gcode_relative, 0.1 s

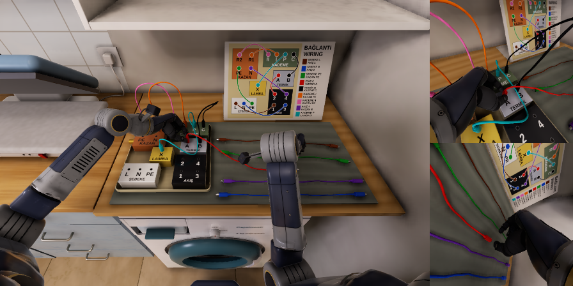R 479 -246 961, -6 -52 -85, 99 -12 0, 12, tips 15 28 124, 15 66 125, 6 44 74, -10 41 66, -22 39 60. L 568 102 972, -9 -60 -80, -98 17 -2, 0, tips 15 -37 123, 16 -57 125, 6 -45 63, -10 -43 56, -22 -42 51. Base. Head 0 48. Camera 112 1 1455, 67 0 -75, 0 -100 0

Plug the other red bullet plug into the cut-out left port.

G4 P0
